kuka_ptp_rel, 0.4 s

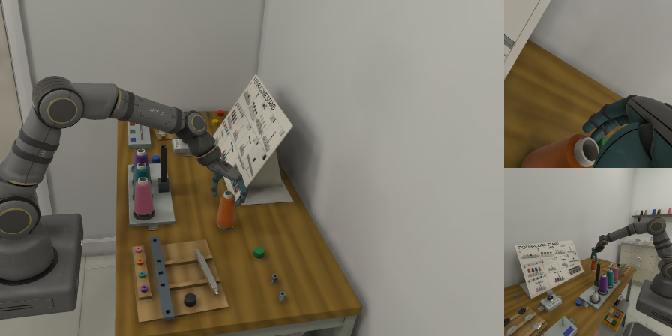R joints -14 20 3 96 -40 44 70, 559 72 98, 0 0 -100, 87 -50 1, 56, tips 13 5 105, 18 74 105, 3 73 106. Torso joints 383. Base. Camera 314 -892 780, 26 82 -51, 97 -24 10

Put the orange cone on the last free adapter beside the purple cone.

PTP_REL {A1 -0.14, A2 0.29, A3 -0.15, A4 0.25, A5 -0.33, A6 -0.42, A7 0.49}
GRIP(56.6)
